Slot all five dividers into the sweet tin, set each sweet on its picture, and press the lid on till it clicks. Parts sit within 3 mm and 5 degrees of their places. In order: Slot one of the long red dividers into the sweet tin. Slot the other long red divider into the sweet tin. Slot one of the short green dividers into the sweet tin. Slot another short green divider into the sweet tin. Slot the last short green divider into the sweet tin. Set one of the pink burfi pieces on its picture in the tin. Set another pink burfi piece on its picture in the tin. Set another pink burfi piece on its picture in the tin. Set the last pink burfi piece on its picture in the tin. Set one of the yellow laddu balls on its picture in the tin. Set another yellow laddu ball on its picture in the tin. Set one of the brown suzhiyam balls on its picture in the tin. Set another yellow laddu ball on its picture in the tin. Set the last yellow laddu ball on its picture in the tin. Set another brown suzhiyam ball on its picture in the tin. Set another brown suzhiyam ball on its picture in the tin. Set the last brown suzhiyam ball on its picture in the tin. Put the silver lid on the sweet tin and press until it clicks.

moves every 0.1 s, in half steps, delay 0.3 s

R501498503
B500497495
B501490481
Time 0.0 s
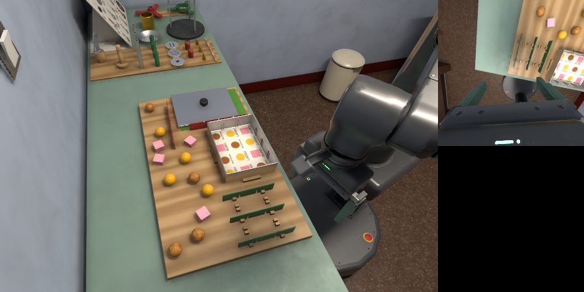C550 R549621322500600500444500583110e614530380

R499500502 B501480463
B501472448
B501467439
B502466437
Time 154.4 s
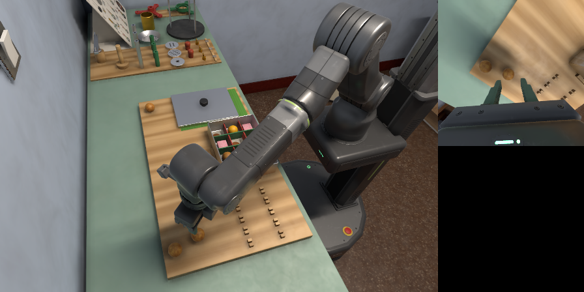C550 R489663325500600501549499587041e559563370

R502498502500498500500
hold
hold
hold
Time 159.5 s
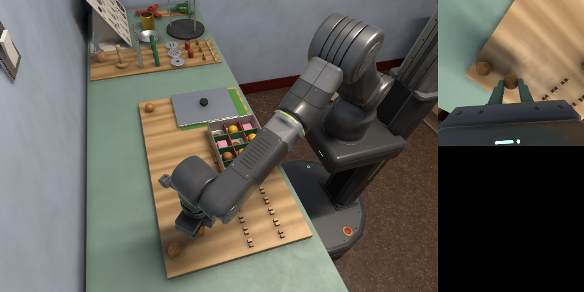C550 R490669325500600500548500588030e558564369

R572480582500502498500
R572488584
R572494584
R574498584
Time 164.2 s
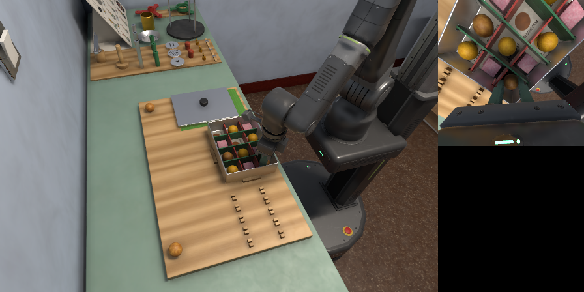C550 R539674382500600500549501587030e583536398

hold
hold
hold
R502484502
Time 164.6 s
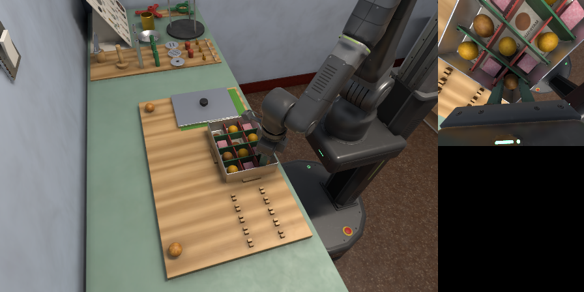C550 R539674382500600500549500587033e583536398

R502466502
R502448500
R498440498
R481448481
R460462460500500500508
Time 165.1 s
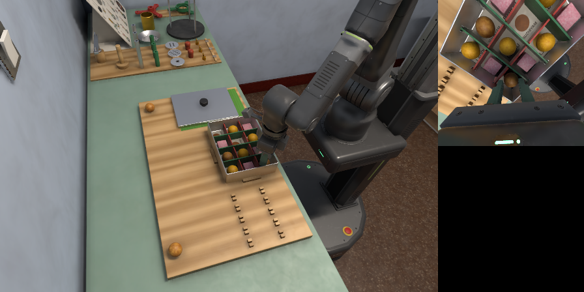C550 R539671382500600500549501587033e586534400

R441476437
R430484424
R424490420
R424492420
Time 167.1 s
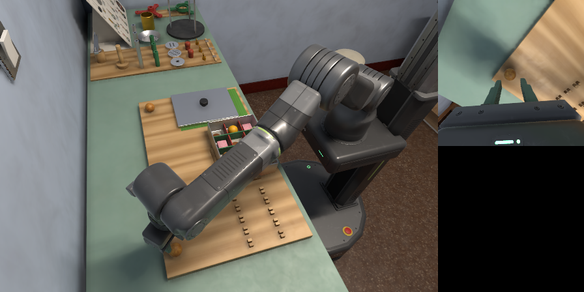C550 R475664314500600500549500587041e550579363

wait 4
R502496504
hold
hold
hold
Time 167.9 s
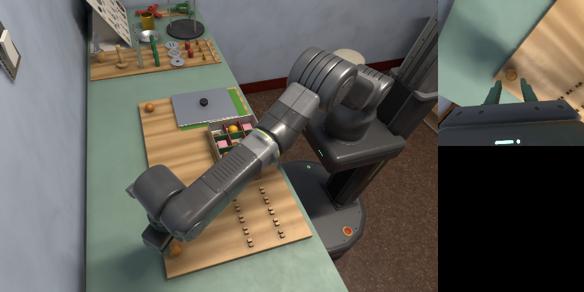C550 R474664314500600500549500587041e550580363

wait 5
R502510500500498500500
R504522500
R504534500
R502540500502500500500
R502538502
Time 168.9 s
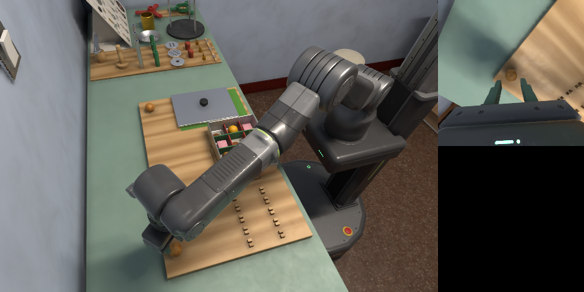C550 R474665314500600500549500587041e550580363

R502526502
R502510504498500500500
hold
R500498502
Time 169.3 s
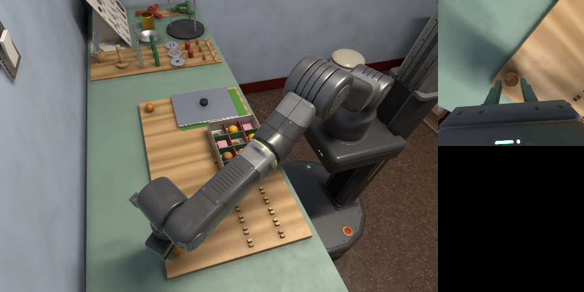C550 R475674314500600501548499588041e548583361

R502498500500500500497
R502500502500500500496
hold
hold
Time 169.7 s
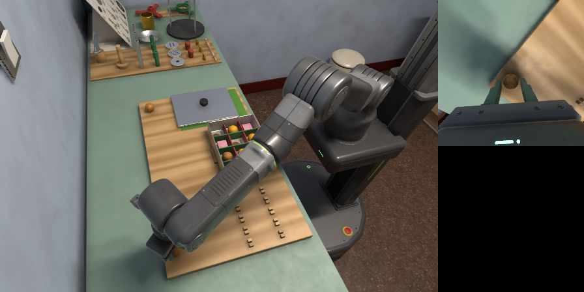C550 R475675314500600500548500588041e548584361

hold
hold
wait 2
R502498502500500500497
hold
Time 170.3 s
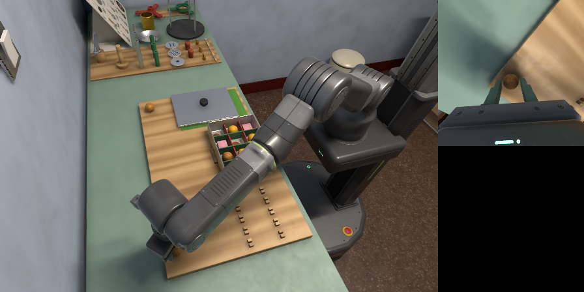C550 R475675314500600500548500588041e548584361

R500498502500500500497
hold
R502498502500500500497
hold
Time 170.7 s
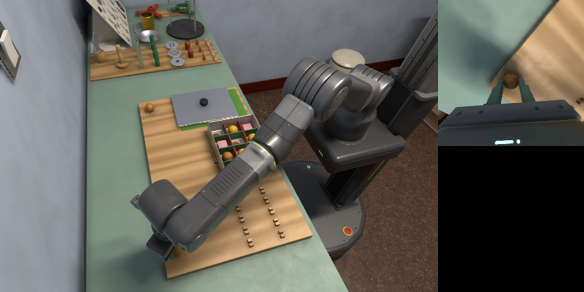C550 R475676314500600500548500588034e548584361

hold
hold
hold
hold
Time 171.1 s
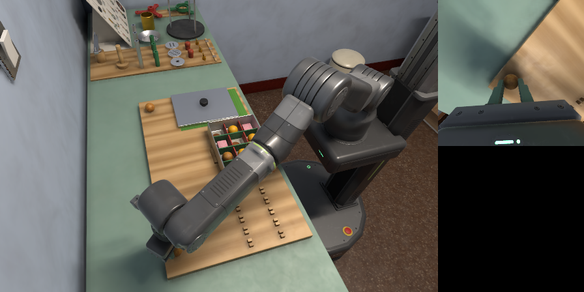C550 R475676314500600501548499588030e548584361

R502480504
R504460508
R514438531
R527428558
R540434582
R547454597
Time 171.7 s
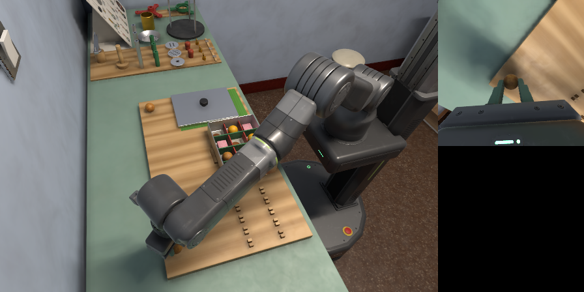C550 R476670315500600501548499588030e549582362

R550472605500498500500
R550480607
R552486607
R552492607
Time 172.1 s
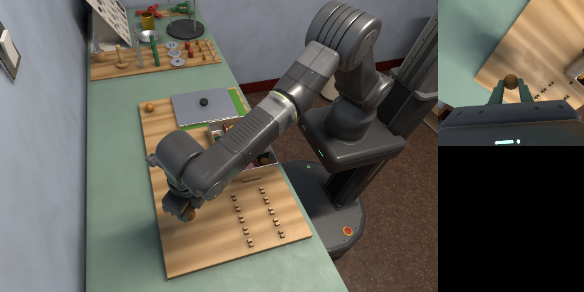C550 R484658333500600500548500588030e556563373

R552496609
R552498609
R552498609
R552500607
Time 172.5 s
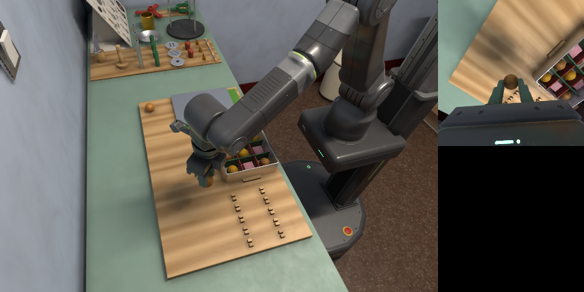C550 R495656356500600500547500588030e565548387

R552500607
R552502607
R550506605500498500500
R547512597
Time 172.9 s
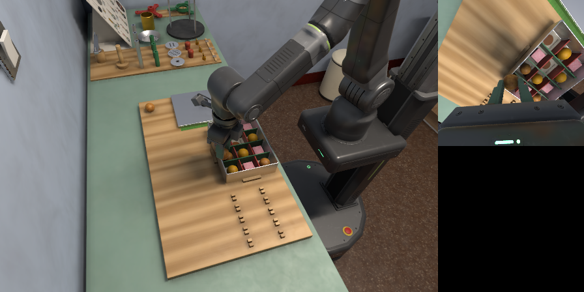C550 R507656380500600500547500588030e573539400

R534514570
R520516539
R509510517
hold
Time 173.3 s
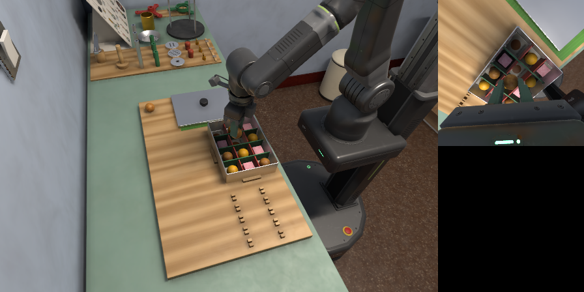C550 R517659401500600499547501588030e580534410

R502500500502500500500
hold
hold
hold
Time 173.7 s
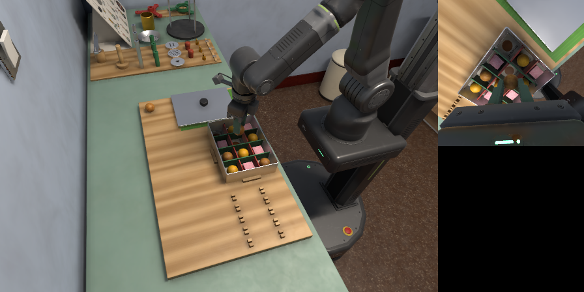C550 R518660405500600500547500589030e581533412

hold
R500498500
R500500500
hold
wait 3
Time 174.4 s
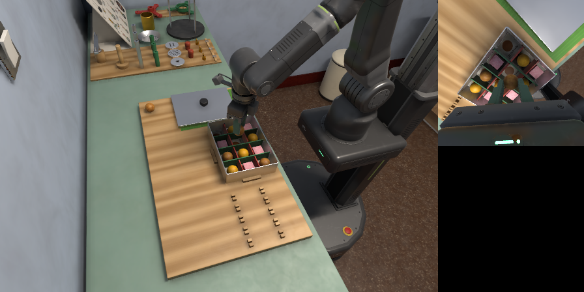C550 R518661404500600501547499589030e580534412

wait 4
R502510500
R502522498498500500500
R502530498
R502534500
R502538500
R502536500
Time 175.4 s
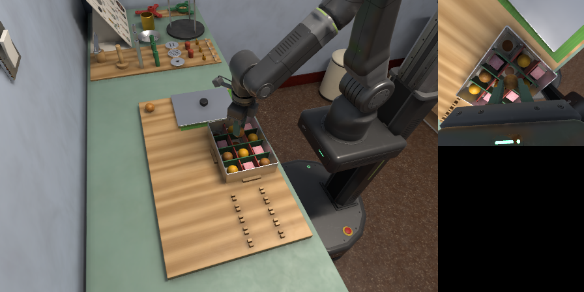C550 R518663404500600500546500589030e579534411

R502530500
R502524502
R502512502
hold
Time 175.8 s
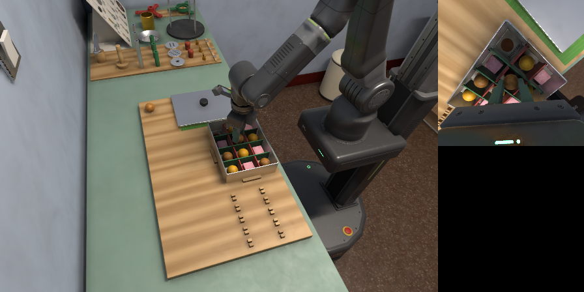C550 R518671404500600500547500589030e572537409

R502498500
hold
R502500500500500500503
hold
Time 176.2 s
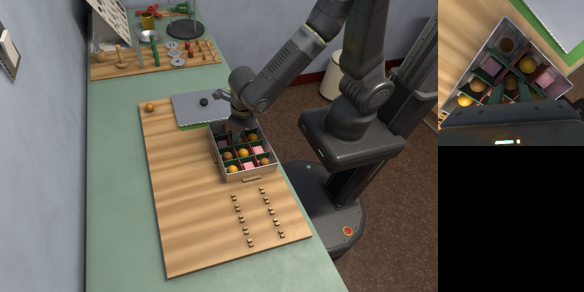C550 R519674404500600500547500589030e570539408

hold
hold
hold
hold
R500482500
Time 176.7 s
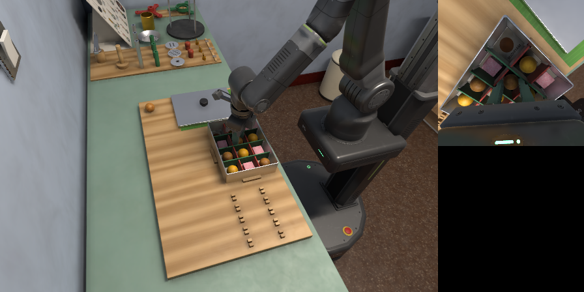C550 R519675404500600500547500589033e570539408

R500464500
R498446504
R487438509500500500508
R457446524
R426460538
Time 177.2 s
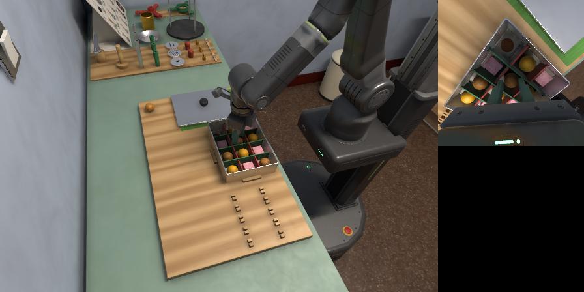C550 R518671404500600500547500589033e573537409

R405476547500502500500
R399484551
R397492552
R397494552
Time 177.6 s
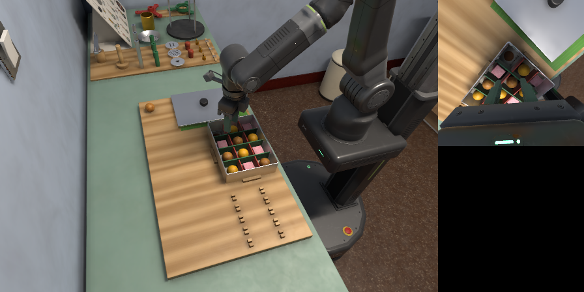C550 R509660409500600500547500589041e575536413

R397498552
R397498552
R399500553
R399502553
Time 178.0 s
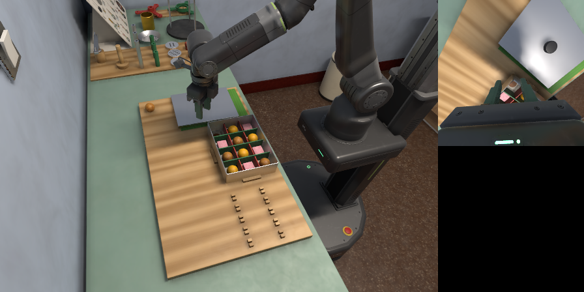C550 R487657420501600499547500588041e560543417

R397506552
R399508551500502502500
R403516549
R411522545
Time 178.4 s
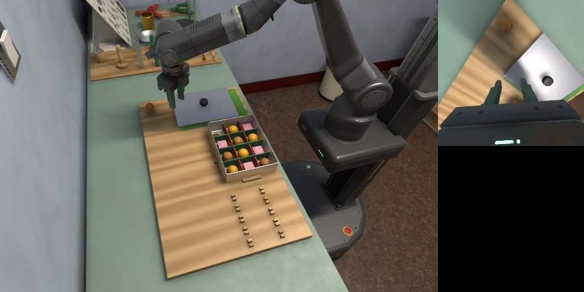C550 R464658432501600500547500588041e544555422

R438526531
R469524514
R490512503
hold
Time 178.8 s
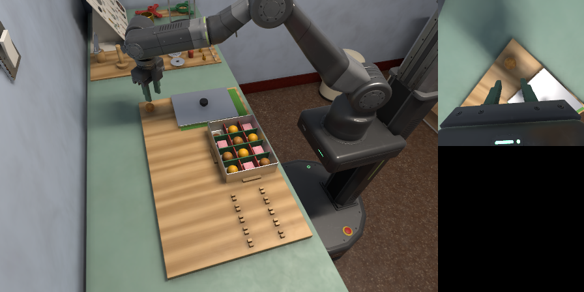C550 R442661443501600499548500588041e528572427

hold
hold
hold
hold
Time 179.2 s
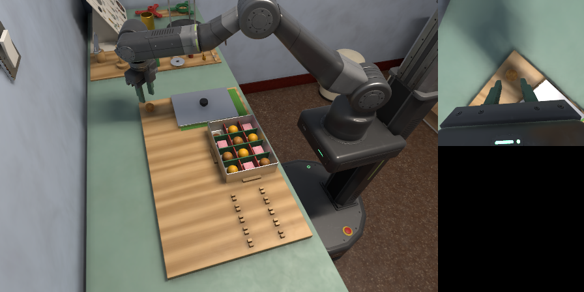C550 R438665445500600499548501588041e525578428

R504498498
R504498496
hold
hold
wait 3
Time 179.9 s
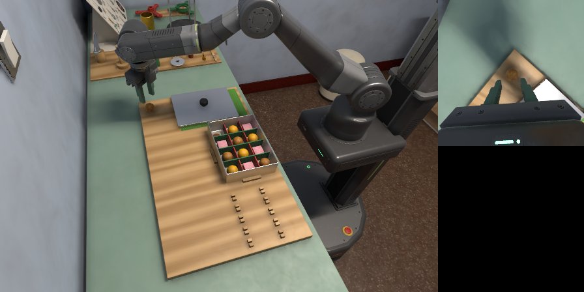C550 R438665444500600499548501588041e525578428

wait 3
R502508500
R504520502502500500500
R504532502
R504538500
R502534500
R502524500
hold
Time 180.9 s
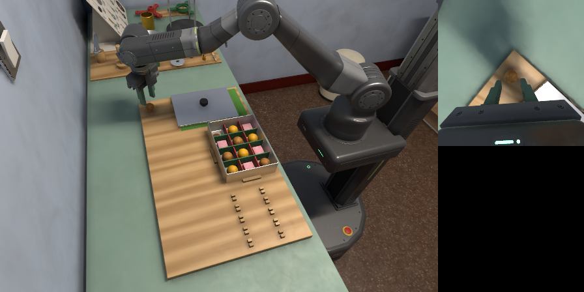C550 R438669445500600500548500588041e524579428

R502502498
hold
R502498500500502500497
R502498500500502500496
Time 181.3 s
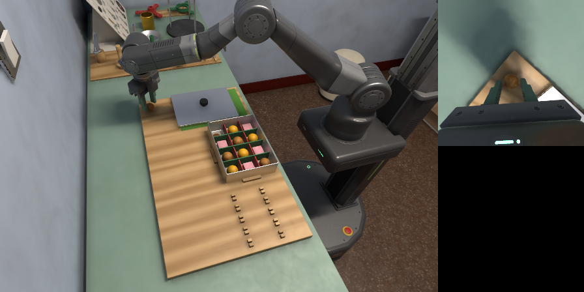C550 R438675445500600500548500588041e523582428

R502500500500500500500
hold
R504498498
R504496498500500500497
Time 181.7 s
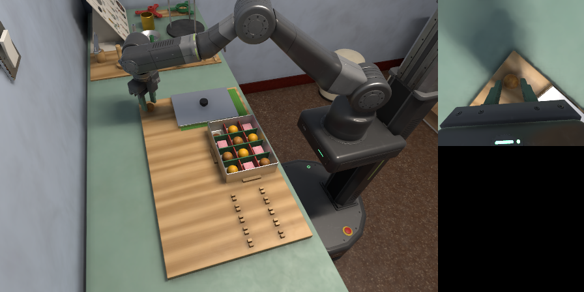C550 R438675445500600500549500587041e523582428

hold
R500498500500500500497
hold
R502498498500500500497
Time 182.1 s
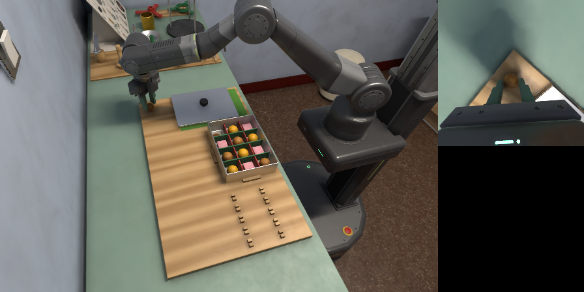C550 R438675445500600500548500587034e523582428

R504498498
hold
hold
hold
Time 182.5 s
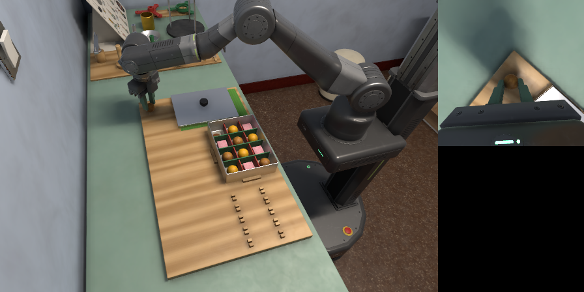C550 R438675445500600500548500587029e523582428

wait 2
R502482498
R506462496
R525436487
R547422477
R572430464
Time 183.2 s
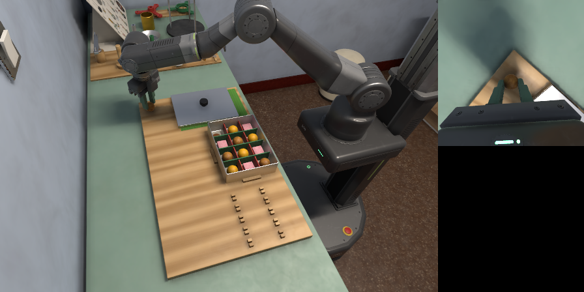C550 R438673445500600500548500587029e523581428

R591450455
R599470449500502500500
R603482448
R605492448
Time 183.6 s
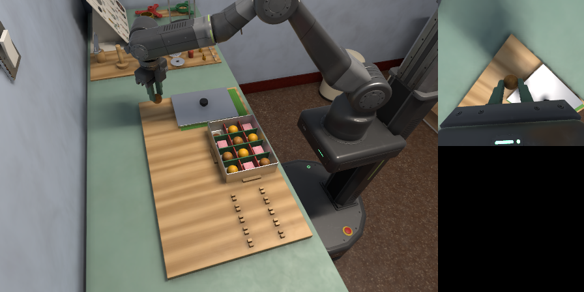C550 R450659439500600500548500588029e533567425

R605496448
R605500448
R605502448500502498500
R601506449
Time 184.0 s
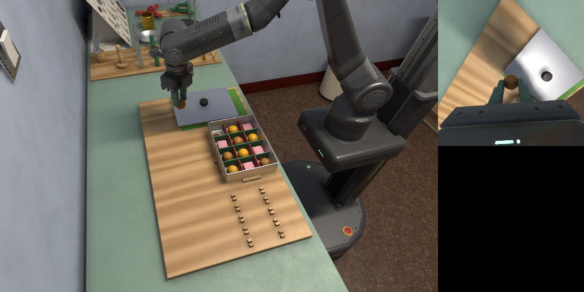C550 R472656428500600500549500587029e549550420

R593512455
R568516468
R539518482
R516512493
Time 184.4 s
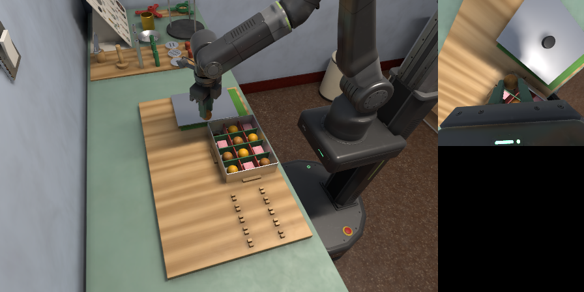C550 R494657417500600500550500587029e564541416

hold
hold
hold
hold
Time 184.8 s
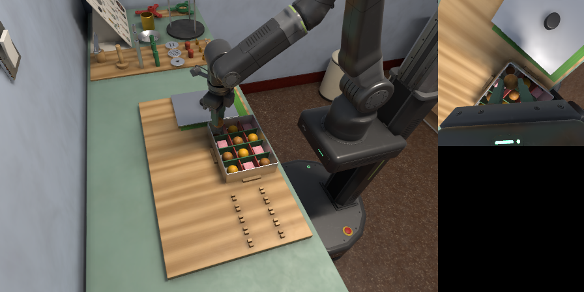C550 R502660413500600500550499587029e569538414

hold
R502498502
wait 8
R502510502500500502500
R502524504
R504532502
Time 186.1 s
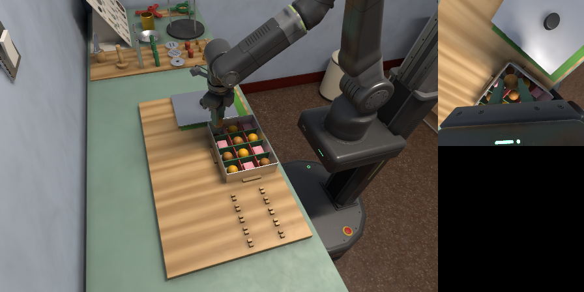C550 R501660413501600500550499587029e569538414

R502534500
R502536500
R502536500
R502530500
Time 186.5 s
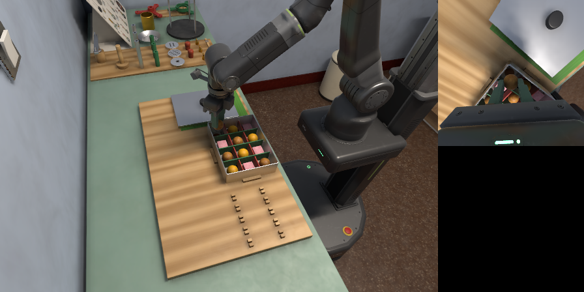C550 R502665414500600500550500587029e566540414

R502524500
hold
R502502500
hold
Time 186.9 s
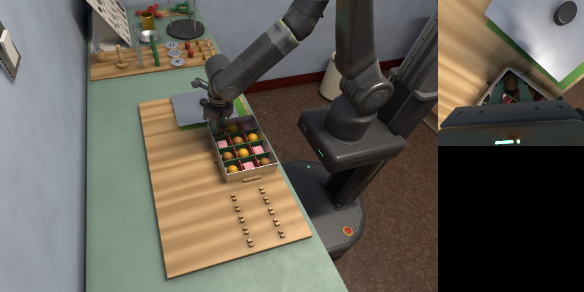C550 R501673414500600500550500587029e561543412

hold
R502500500500500500503
hold
hold
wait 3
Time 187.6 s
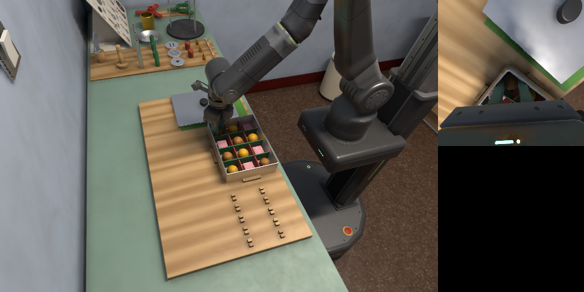C550 R502674414500600500550500587029e560544412

hold
R500482500
R500466500
R502450500
R502442504500496500500
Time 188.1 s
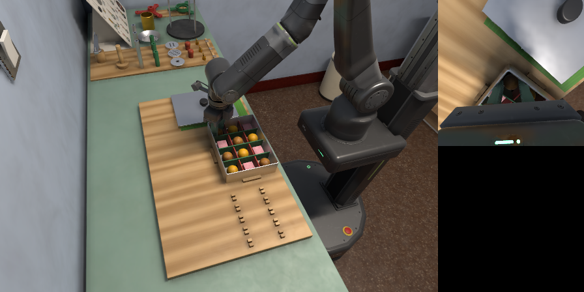C550 R502675414500600500550500587032e560544412

R497450516500482500500
R490466530500464500514
R486480545500446500500
R483488555500432500500
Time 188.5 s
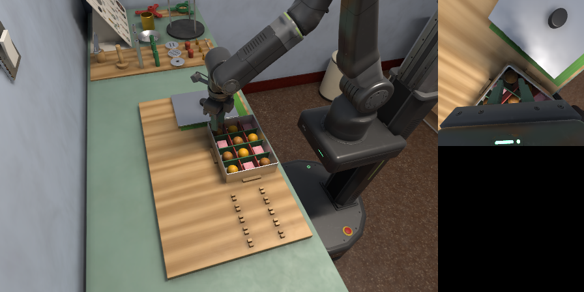C550 R502665414500600500549500587032e566540414

R481492559500428500500
R479496561500426500500
R481498561500426500500
R481500559502426500500
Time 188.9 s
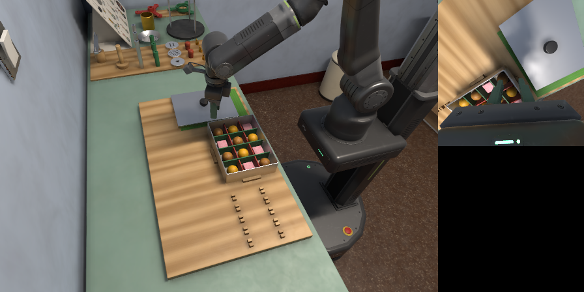C550 R498660423500600500513500599043e567539418

R481502559502426502500
R481508559500426500500
R481516557500428500500
R483524551502434502500
